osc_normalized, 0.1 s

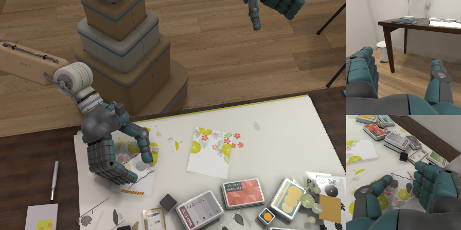R 528 -519 809, 80 -21 -55, -8 -96 25, 60, tips 0 -45 180, 43 41 183, 14 40 183, -14 40 183, -43 41 183. L 558 294 717, 89 -40 -22, -40 -92 3, 156, tips 0 97 180, 43 -93 183, 14 -93 183, -14 -93 183, -43 -93 183. Camera 801 -721 1610, -30 41 -86, 82 58 0

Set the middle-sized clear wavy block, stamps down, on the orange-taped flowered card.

[0.003, 0.001, 0.008, 0.000, 0.000, 0.000, 0.25, 0.000, -0.020, 0.000, 0.000, 0.013, 0.000, 0.000, 0.013, 0.000, 0.000, 0.013, 0.000, 0.000, 0.013, 0.000, 0.000, 0.000, 0.000, 0.000, 0.000, 0.000, -1.00, 0.000, 0.000, 0.000, 0.000, 0.000, 0.000, 0.000, 0.000, 0.000, 0.000, 0.000, 0.000, 0.000, 0.000, 0.000]
